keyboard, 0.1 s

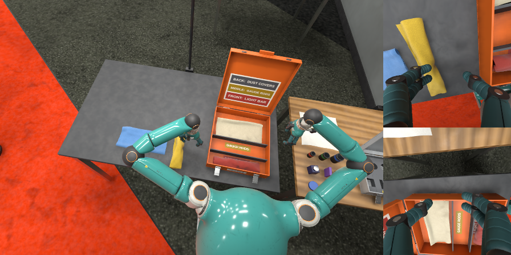R 566 946 453, 2 100 7, -17 8 -98, 55, tips 0 -37 145, 12 36 147, -12 36 146. L 44 1011 436, 1 100 0, 90 -1 -43, 60, tips 0 39 145, 12 -38 147, -12 -37 147. Base. Camera 1124, 4 89 46, 100 -5 0

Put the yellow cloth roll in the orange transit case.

L> a12 f5 w3 q4
